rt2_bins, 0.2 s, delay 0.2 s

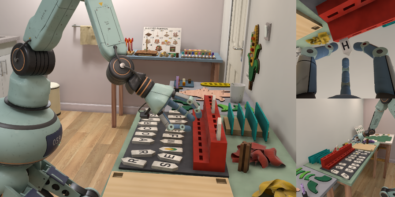R 541 -214 884, 84 3 -55, 41 62 67, 39, tips 0 -27 146, 24 14 146, -24 14 147. Base. Camera 527 -1133 1204, -12 95 -27, 99 13 2

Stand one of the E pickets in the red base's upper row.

0 118 131 121 75 143 163 184 128 128 128 128 128 128 128 128 128 128 128 128
